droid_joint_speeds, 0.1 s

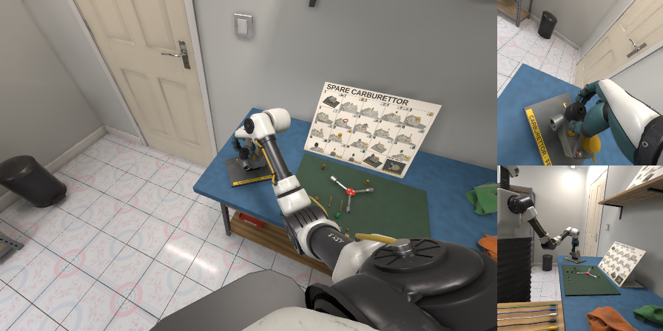R joints 29 13 89 28 -80 -23, 579 -267 122, 5 1 -100, 91 42 5, 42, tips 15 18 124, 24 75 125, 7 76 126, -10 40 66, -22 40 59. Torso joints 395. Base. Head -26 49. Camera 68 -38 694, 58 -28 -76, -43 -90 0

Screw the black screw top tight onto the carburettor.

[0.64, 0.15, -0.97, 0.96, -0.70, -1.84, 0.66, -0.001, 0.024, 0.000, 0.000, -0.025, 0.000, 0.000, -0.030, 0.000, 0.000, 0.000, 0.000, 0.000, 0.000, 0.000, 0.000, 0.000, 0.000, 0.00, 0.00, 0.00]
